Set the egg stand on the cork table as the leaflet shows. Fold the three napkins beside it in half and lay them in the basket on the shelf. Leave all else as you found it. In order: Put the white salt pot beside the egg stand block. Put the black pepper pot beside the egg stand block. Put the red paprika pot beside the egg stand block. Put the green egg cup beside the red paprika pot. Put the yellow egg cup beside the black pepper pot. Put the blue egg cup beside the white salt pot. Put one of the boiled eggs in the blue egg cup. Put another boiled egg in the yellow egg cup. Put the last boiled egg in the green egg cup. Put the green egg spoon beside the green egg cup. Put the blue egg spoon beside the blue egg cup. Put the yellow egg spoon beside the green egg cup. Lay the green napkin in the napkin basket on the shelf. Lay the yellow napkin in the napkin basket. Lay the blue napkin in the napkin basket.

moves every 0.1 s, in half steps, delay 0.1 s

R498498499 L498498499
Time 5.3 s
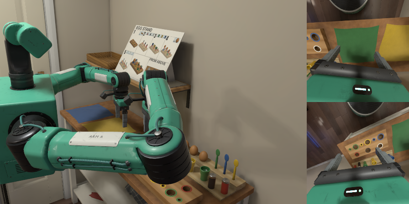C521 R498620464500600500460500592110e503578372 L459646552499600500461500592110e398602621

E506490
E521465
E540431
E557402
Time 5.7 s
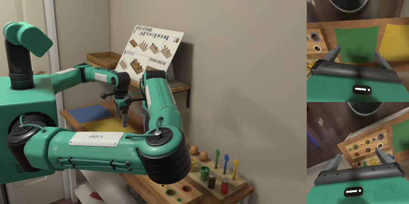C521 R498620464500600500460500592110e503578372 L459646552499600500461500592110e398602621

E565388
E563393
E549416
E529450
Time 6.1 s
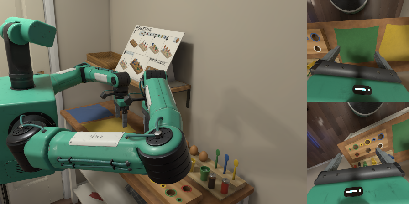C521 R498620464500600500460500592110e503578372 L459646552499600500461500592110e398602621

hold
hold
hold
hold
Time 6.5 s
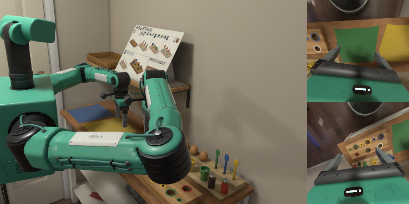C521 R498620464500600500460500592110e503578372 L459646552499600500461500592110e398602621

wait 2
E496504
E476524
E445555
E413587
E392608
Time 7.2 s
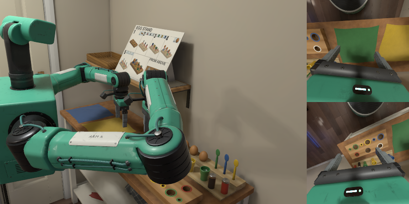C521 R498620464500600500460500592110e503578372 L459646552499600500461500592110e398602621

E390610
E408592
E441560
hold
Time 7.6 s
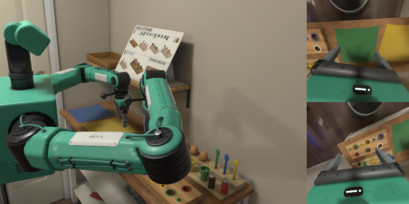C521 R498620464500600500460500592110e503578372 L459646552499600500461500592110e398602621

hold
hold
hold
hold
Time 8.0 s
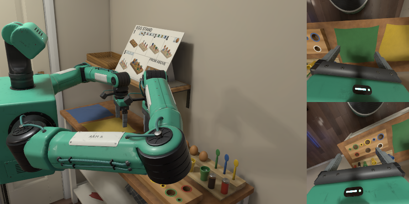C521 R498620464500600500460500592110e503578372 L459646552499600500461500592110e398602621

hold
R501504509
R509510519500498500492
R517516533500496500500
R522520543500496500492
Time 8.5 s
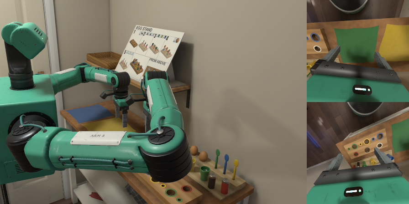C521 R500621467500600500459500591102e504578374 L459646552499600500461500592110e398602621

R528528553500494500500
R531532562501494498491
R537536570501492498500
R540538573501492498491e520516571
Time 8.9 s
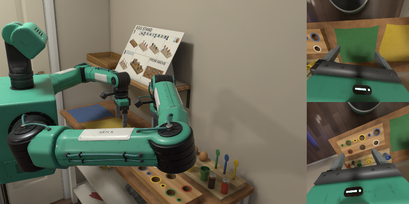C521 R506628480500600500455500589086e508581385 L459646552499600500461500592110e398602621

R537540575502492501500e516514570
R538538575502492501492
R540538573501492498500
R541538576501492498491
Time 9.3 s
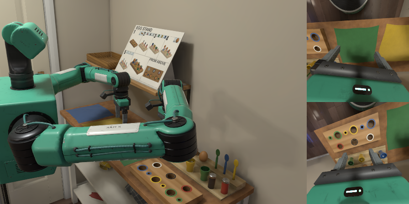C521 R515637496499600499449500586069e512584401 L459646552499600500461500592110e398602621

R539538575503492499500
R540538573503492499493
R537538568501494498500
R533532563501494498495
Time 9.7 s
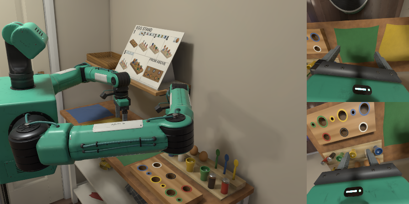C521 R524646513499600500444500583053e513589418 L459646552499600500461500592110e398602621

R527526555503494499500
R522522543503496499500
R516516528501496498500
R511508518
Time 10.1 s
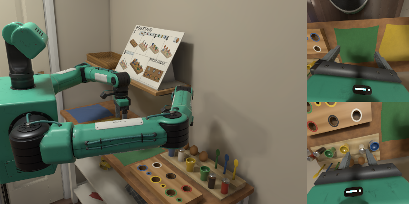C521 R530652524500600500441500581048e512593432 L459646553499600500461500592110e398602621

R506502508
R500500500503500499497
hold
R499498497500500500500
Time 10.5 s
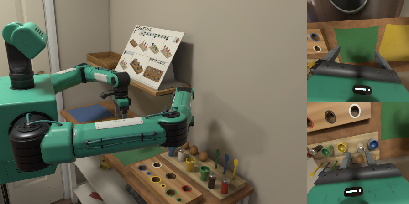C521 R532653526500600500441500580045e511594435 L459646553499600500461500592110e398602621

hold
hold
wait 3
R499496496
hold
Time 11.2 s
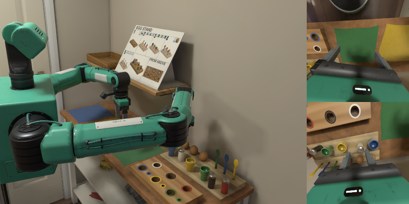C521 R531653527500600500441500580045e511594435 L459646552499600500461500592110e398602621

R497496495
hold
hold
hold
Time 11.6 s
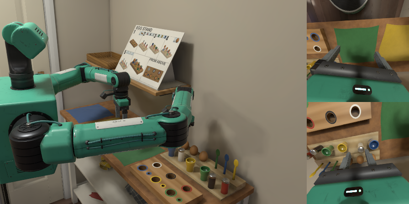C521 R531653526500600500441500580045e511594434 L459646552499600500461500592110e398602621

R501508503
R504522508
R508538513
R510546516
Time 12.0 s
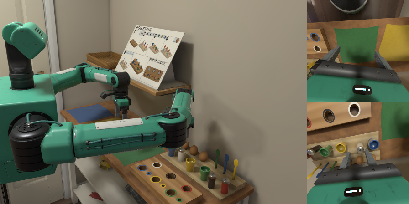C521 R532656528500600500441500580045e511595436 L459646552499600500461500592110e398602621

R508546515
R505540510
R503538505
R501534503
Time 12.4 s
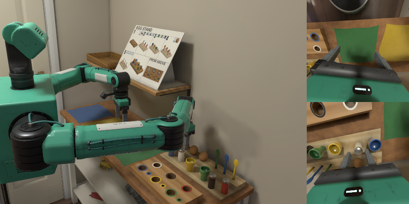C521 R534667531500600500441500580045e510601440 L459646553499600500461500592110e398602621

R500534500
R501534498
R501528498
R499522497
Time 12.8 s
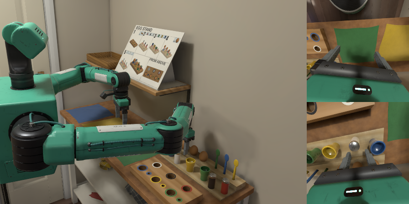C521 R534674532500600500440500580045e509605442 L459646552499600500461500592110e398602621

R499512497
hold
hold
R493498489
